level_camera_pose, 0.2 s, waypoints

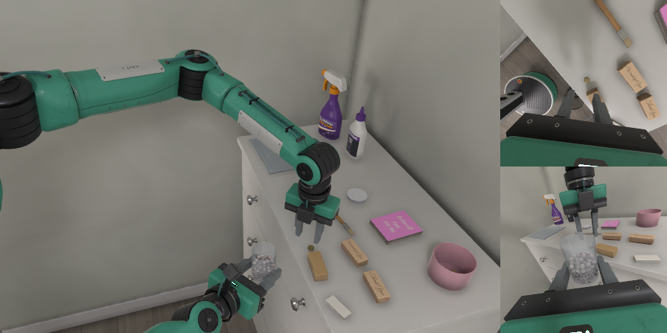R 30 698 558, 61 21 76, 78 0 -63, 51. L 135 699 655, 0 100 1, 86 1 -50, 36. Camera 1715, 0 61 79, 100 0 0
R508675389561521576578500437051 L534675414500600501586501450036

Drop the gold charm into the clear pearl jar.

R507675389561521576578500437041 L535680415500600500588500453034
